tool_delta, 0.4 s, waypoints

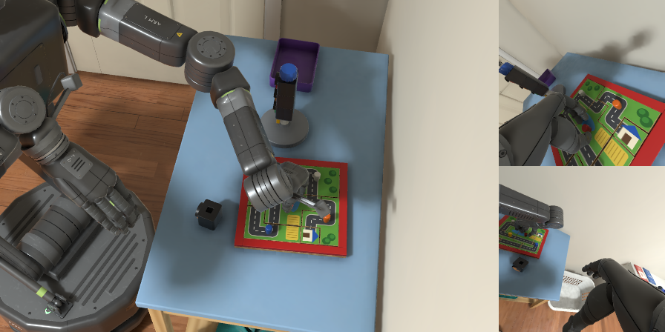R -239 879 532, 0 100 0, 88 0 -48, 96, tips 15 -12 123, 21 106 124, 4 106 125, -13 107 122, -28 104 102. L 97 1119 680, -1 100 2, -44 1 -90, 21, tips 15 -28 125, 24 -64 126, 6 -65 126, -10 -40 65, -22 -39 59. Base. Camera 1162, 0 82 57, 100 -1 0

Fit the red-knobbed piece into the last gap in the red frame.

R501500500500500500500 L454493437500502501531t500517500i500481500m500482500r500500500l500500500 B500499500
